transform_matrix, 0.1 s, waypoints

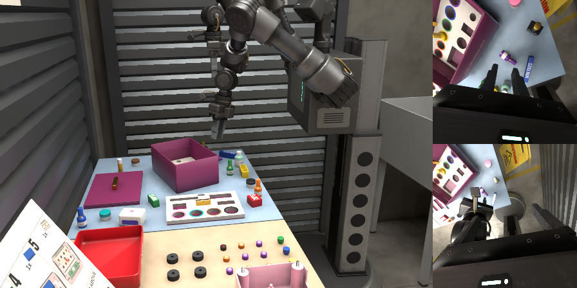R 456 -34 329, 0 0 -100, 0 -100 0, 110. L 454 89 109, 19 11 -97, -61 -77 -21, 30. Base. Camera 500 1444 553, -3 -94 -33, -100 4 -2
right matrix: 1.000 0.000 -0.001 0.456 0.000 -1.000 -0.001 -0.034 -0.001 0.001 -1.000 0.329; gripper: 0.110
left matrix: 0.771 -0.606 0.193 0.454 -0.631 -0.767 0.112 0.089 0.080 -0.209 -0.975 0.109; gripper: 0.030
base: 0.000 0.000 0.000

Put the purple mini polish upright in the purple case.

right matrix: 1.000 0.000 0.000 0.456 0.000 -1.000 0.000 -0.034 0.000 0.000 -1.000 0.329
left matrix: 0.274 -0.917 0.291 0.439 -0.958 -0.233 0.169 0.080 -0.087 -0.325 -0.942 0.109
